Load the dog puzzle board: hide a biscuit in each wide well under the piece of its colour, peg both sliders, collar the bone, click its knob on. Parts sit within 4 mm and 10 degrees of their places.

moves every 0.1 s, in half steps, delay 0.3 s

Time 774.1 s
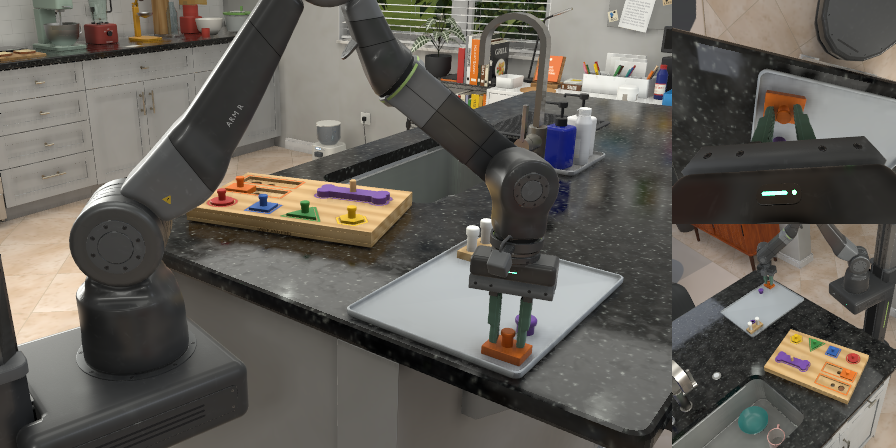C521 R561627469500600500407500537019e498502479

hold
R498492500
R498484500
R498476500
R496472500
R496476500
R498482500
R498490500
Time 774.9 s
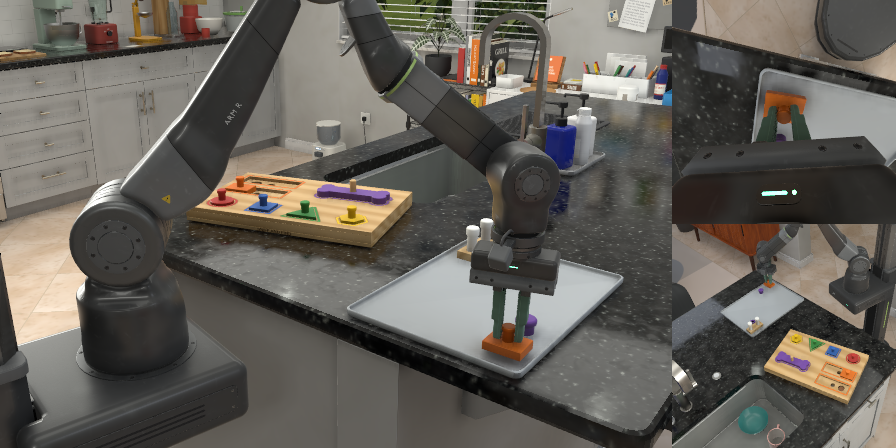C521 R561625469500600500407500537018e497500478

hold
hold
R494476506
R487456517
R472446540
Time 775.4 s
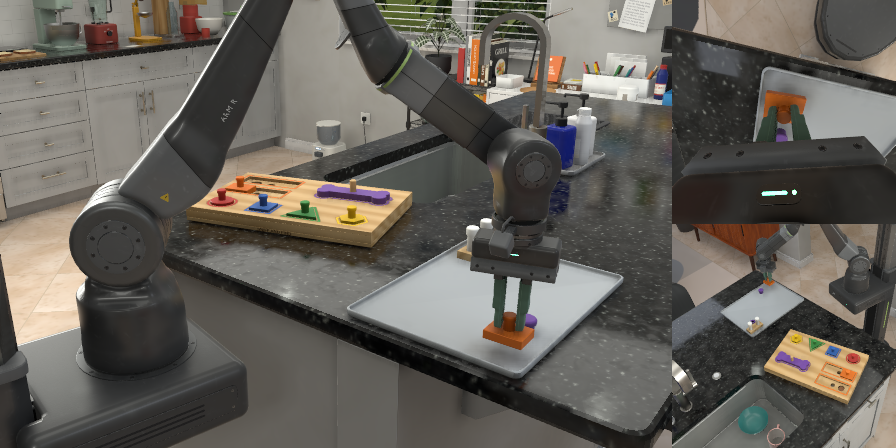C521 R561621469500600500407500537018e494499478

R460450564500498500500
R450460581500496500500
R443474589500496500500
R441486593500496500500
R441494595
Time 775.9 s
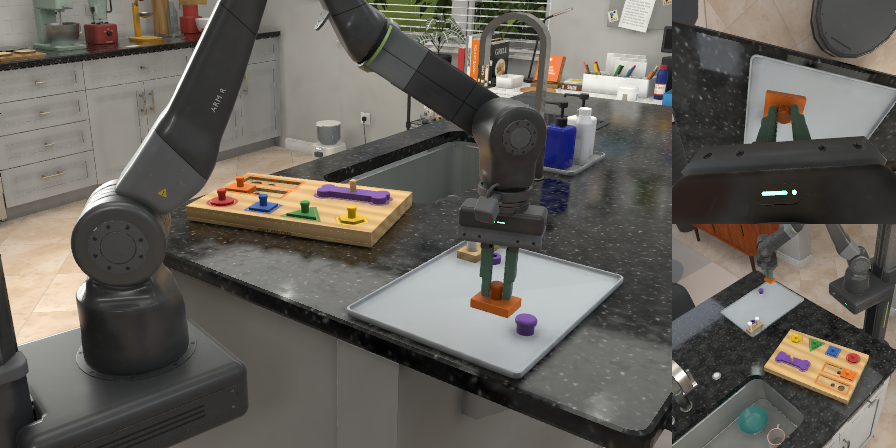C521 R556611478500600500407500537018e485493481

R441498595502496502500
R441498593502496502500
R441498593502496500500
R439500594500496500500
R441500593500496500500
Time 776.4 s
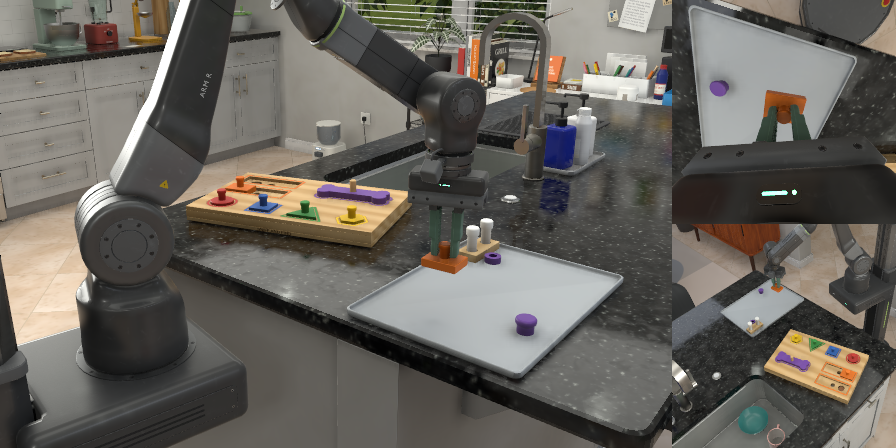C521 R541607504500600500406500533018e473488490

R441498595502496500500
R441498595502496500500
R443498593502496500500
R443498593502496502500
R443498593502496502500
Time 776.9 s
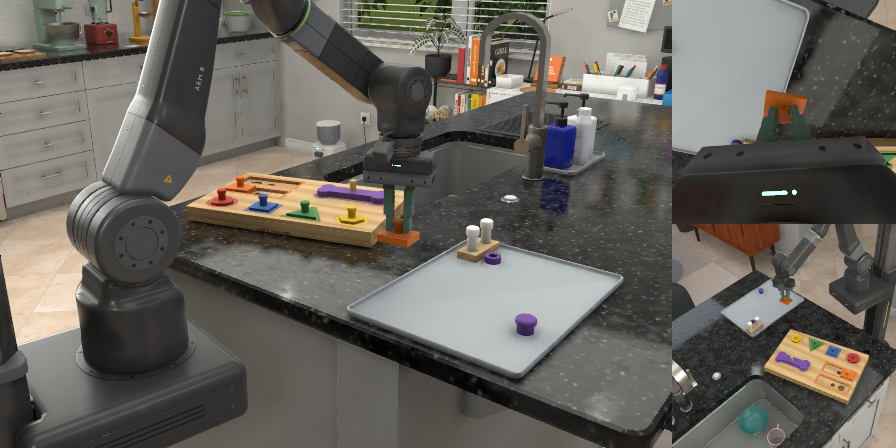C521 R525607530500600500404500530018e464487499

R443500593500496500500
R441500593500496500500
R441498593502496500500
R443498591502496502500
R443498591502496502500
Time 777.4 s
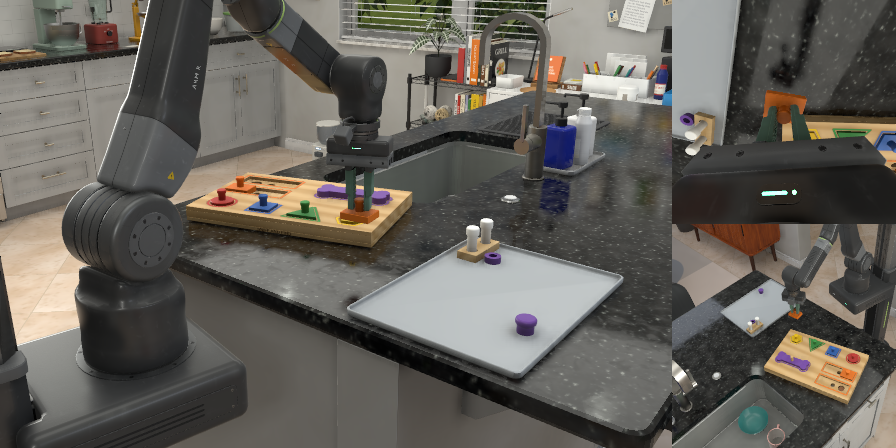C521 R510607556500600500403500526018e457488510

R443500593500496500500
R443498593500496500500
R443498591502496500500
R443498591502496500500
R443498591502496500500
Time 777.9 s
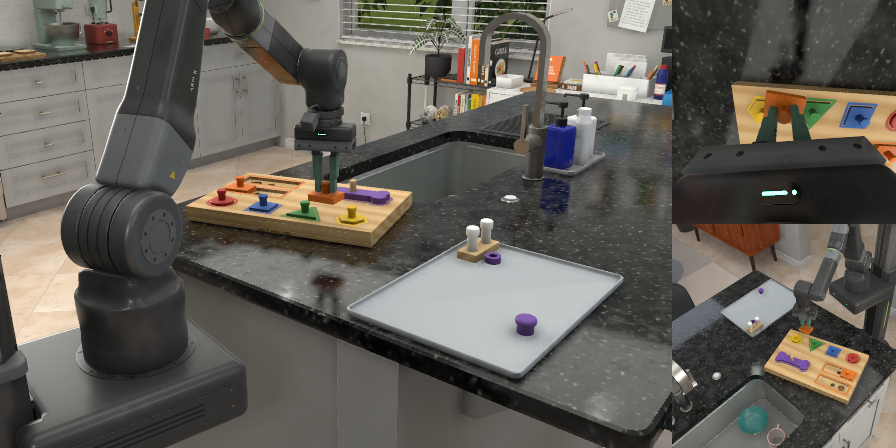C521 R494607583500600499403500522018e451493523

R443498591502496502500
R443498591500496502500
R443498591500496500500
R443500591502496500500
R443500589502496500500
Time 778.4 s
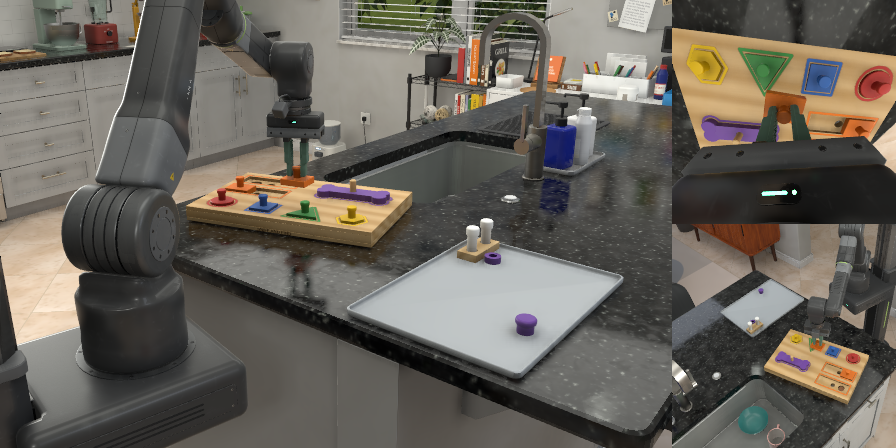C521 R478607609500600500402500519018e445501537

R443502589502496500500
R443508591502496500500
R447516587500496502500
R454528573
R465536556502498500500
